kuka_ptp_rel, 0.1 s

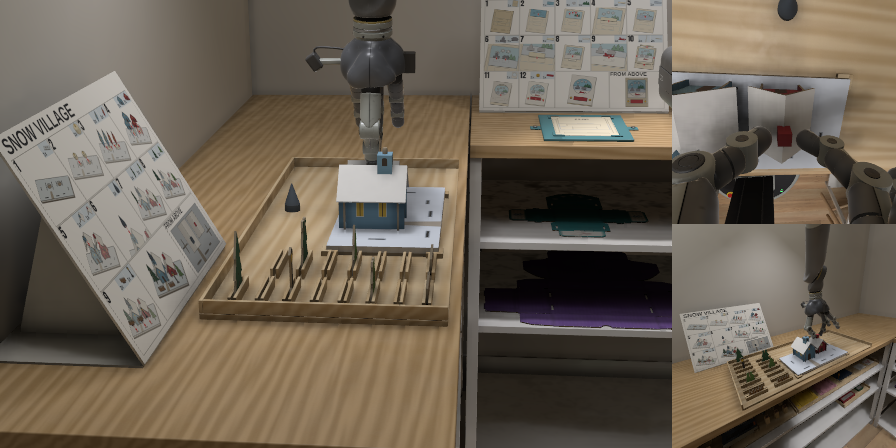R joints -22 44 -43 106 -132 -50 -112, 585 -126 118, 1 -9 -100, -6 -99 9, 23, tips 0 -24 176, 30 115 164, 0 22 178, -30 116 163. Torso joints 799. Base. Camera 525 1552 531, 7 -95 -31, -100 -7 -2

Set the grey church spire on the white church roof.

PTP_REL {A1 -0.14, A2 -0.24, A3 -0.18, A4 0.01, A5 -0.13, A6 -0.26, A7 0.21}
GRIP(31.8)
SET_thumb({thumb_x 0.0, thumb_y -3.4, thumb_z 0.0})
SET_middle({middle_x 0.0, middle_y 3.4, middle_z 0.0})
